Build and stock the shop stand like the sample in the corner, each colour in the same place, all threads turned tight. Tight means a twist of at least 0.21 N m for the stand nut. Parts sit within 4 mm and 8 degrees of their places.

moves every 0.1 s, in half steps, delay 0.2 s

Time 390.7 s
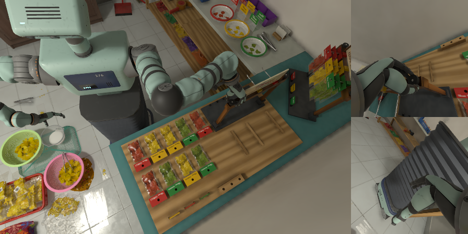C566 R326751350500600499576501565080t513490603i518589604m503590605e285642351 L570666346500600500414500551025t513479605i517441606m504442606e502604315

L503498502498596499500t500486497i500509498m500503499
L502498501498598499500
L503498499498592499500i500510498m500504499
L502498501499566502500
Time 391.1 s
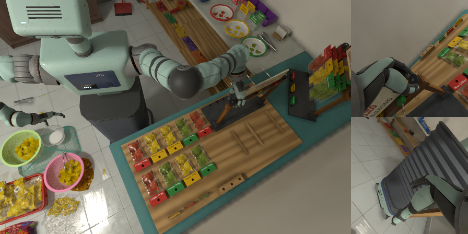C566 R326751351500600499576501565080t513490603i518589604m503590605e285642351 L571666346500600500475500597023t514477604i518441605m504443605e516598326

L502498501499540502500
L499498502500524500500
L499498502500514500500
L501498503500508500500
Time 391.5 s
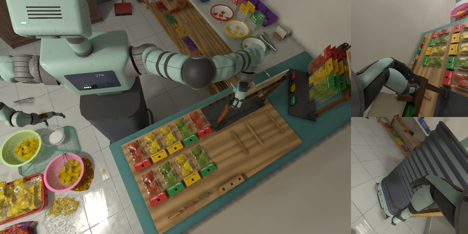C566 R327751351500600499576501565080t513490603i518589604m503590605e285642351 L571666345500600500510500599022t513477604i518442606m503444604e521598331

hold
hold
Lt500494499i499505499m500501500
L499498502500490500500t501500500i500500501m500501500
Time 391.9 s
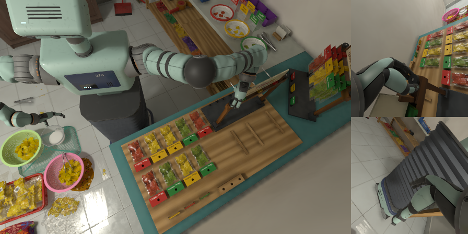C566 R326751351500600499576501565080t513490603i518589604m503590605e285642351 L571666346500600500515500599022t513477604i518442606m503444604e522599331

L499498502500452500500t500501500i500499500m500499500
L500498504500414500500t500501500i500498500m500498500
L498496503500396500500t500502500i500498499m500497500
L496496503500392500500t500503500i500497500m500496500
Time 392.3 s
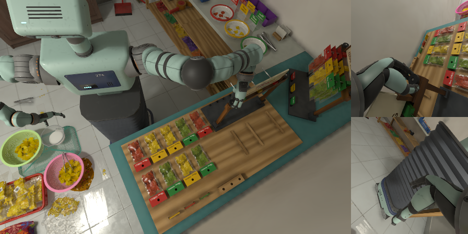C566 R327751351500600499576501565080t513490603i518589604m503590605e285642351 L571666346500600500480500598025t513479605i518440606m503443605e517598327

L496498503500394500500t501503500i500497500m500498500
L497498505500402500500t500496500i499504500m500502501
L500498504501438498500i499507500m500504501
L501498503501486498500t500495500m500505500
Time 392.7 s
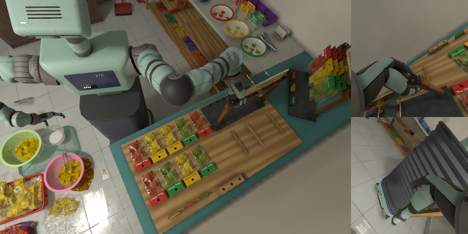C566 R326751350500600499576501565080t513490603i518589604m503590605e285642351 L570666346500600499416500554030t513481605i518438606m503440605e502604314

L503498502502542501500t500497499i500503499m500500499
L505498503501588503500t501491498i500505498m500501499
L505500503499606502500t501488497i500507498m500502499
L503500502498610499500t501487497i500508498
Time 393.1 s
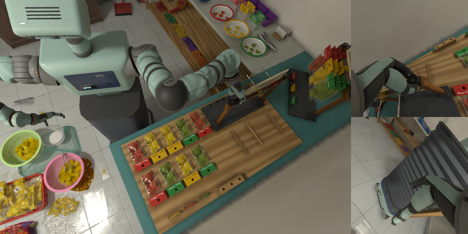C566 R326751351500600499576501565080t513490603i518589604m503590605e285642351 L570666346499600501431499573023t513478604i518442606m503443605e507602318

L503498499498610499500i500509498
L501498498497610501500t500487496i499511497m500503499
L501498498499610502500
L500498500500600500500t500490497i500508498
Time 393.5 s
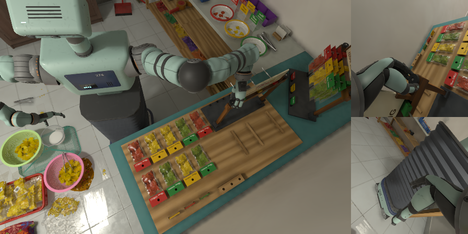C566 R326751351500600499576501565080t513490603i518589604m503590605e285642351 L571666345500600500518500598021t514477604i518442605m503444605e521599330

L500498500498560499500t500497500i500503500m500501500
L499498502498512499500t500501500i501499500m500499500
L498498503500456500500t500501500i500498500m500498500
L500498504500412500500t500502500i500498500m500497500
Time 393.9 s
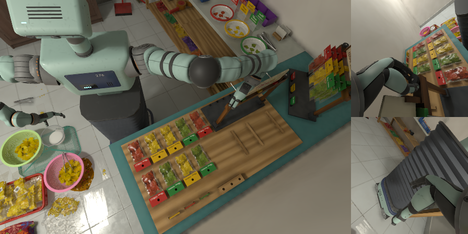C566 R327751351500600499576501565080t513490603i518589604m503590605e285642351 L571666345500600500551500586023t514478605i518441606m503444605e525600333

L500498504500396500500t500502500i500497500m500497500
L498496503500392500500t501502500i500497500m500497500
L496496503500392500500t501502500i500499500
L498496503500394500500t500502500m500498500
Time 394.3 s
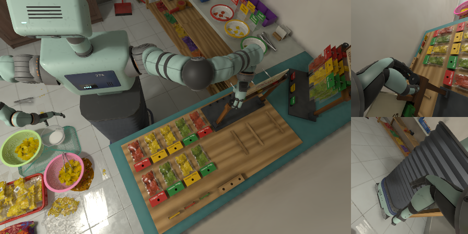C566 R327751351500600499576501565080t513490603i518589604m503590605e285642351 L571666346500600500480500598029t513481604i518438606m503441605e517599327

L498498503502394501500
L498498503500402500500t499497500i500504500m500502501e423536441
L500498504501438498500t499495500i500506500m500504501
L501498503500486500500i500506500m500504500
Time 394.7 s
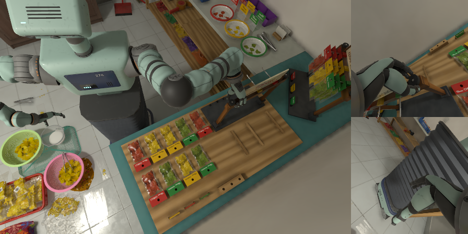C566 R326751350500600499576501565080t513490603i518589604m503590605e285642351 L570666346500600500416500554030t513482605i518439606m503439605e502604314

L503500502500544500500t500499500i500502500m500501500
L505500503500588500500t501495499i500505499m501501499
L505500503500606500500t501489497i499508498m501502499
L503498502500610500500t500486496i499509497m500504498
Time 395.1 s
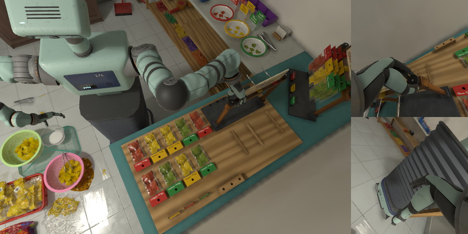C566 R326751351500600499576501565080t513490603i518589604m503590605e285642351 L571666346500600500431500573025t513479605i518442606m503442605e507602318

L503498499499610502500m500503499
L501498498499608502500t500487497i500511497m500504499
L501498498498608499500t500487497
L500496500498602499500t500490498i500508499m500502500
